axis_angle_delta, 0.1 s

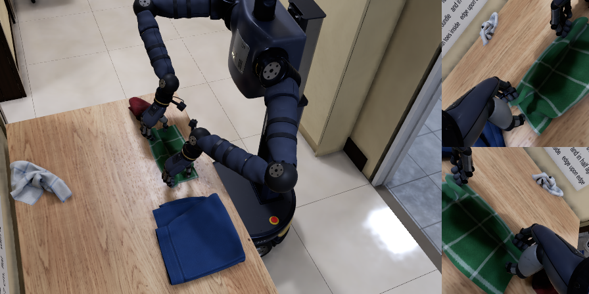R 429 9 825, -18 -6 -98, 92 33 -19, 42, tips 15 18 124, 21 76 125, 4 75 125, -12 76 122, -27 78 109. L 401 238 825, -18 3 -98, -97 18 19, 40, tips 15 -19 124, 21 -75 126, 4 -75 125, -13 -75 121, -28 -77 109. Base. Camera 628 1166 2046, -25 -62 -74, -95 31 6

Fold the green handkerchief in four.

right position: -1.1 -0.2 0.0; rotation: -0.06 1.00 0.03 0.4; gripper: 4.2; thumb: 0.0 0.0 0.0; index: 0.0 0.0 0.0; middle: 0.0 0.0 0.0; ring: 0.0 0.0 0.0; little: 0.0 -0.1 0.0
left position: -1.1 -0.1 0.0; rotation: 0.65 0.76 0.00 0.7; thumb: 0.0 0.0 0.0; index: 0.0 0.0 0.0; ring: 0.0 0.1 0.1; little: 0.0 0.0 0.0
